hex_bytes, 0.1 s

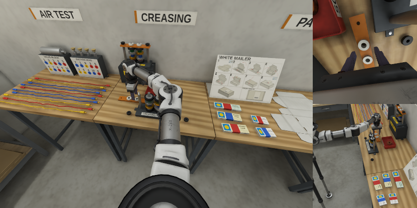R -154 557 643, 0 100 0, -16 0 -99, 54. Base. Head 8 45. Camera 1456, 0 71 71, 100 0 0

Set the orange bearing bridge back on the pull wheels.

80080082180080080082B800800800800800
